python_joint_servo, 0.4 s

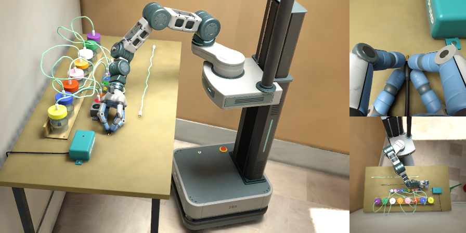R joints 58 -71 65 78 -43 1 93, 636 207 24, 26 76 -60, 53 -63 -57, 17, tips 0 -18 154, 14 0 154, 0 18 155, -18 0 155. Torso joints 580. Base. Camera 734 1453 1049, -23 -76 -61, -97 24 6
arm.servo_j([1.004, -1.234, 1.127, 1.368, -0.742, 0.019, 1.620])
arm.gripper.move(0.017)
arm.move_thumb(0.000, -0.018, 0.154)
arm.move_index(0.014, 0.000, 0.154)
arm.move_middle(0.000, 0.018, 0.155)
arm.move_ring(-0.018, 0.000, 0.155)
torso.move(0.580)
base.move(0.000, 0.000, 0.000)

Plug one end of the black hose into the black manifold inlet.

arm.servo_j([1.014, -1.245, 1.037, 1.408, -0.743, 0.059, 1.655])
arm.gripper.move(0.002)
arm.move_index(0.013, 0.000, 0.154)
arm.move_middle(0.000, 0.013, 0.153)
arm.move_ring(-0.013, 0.000, 0.153)
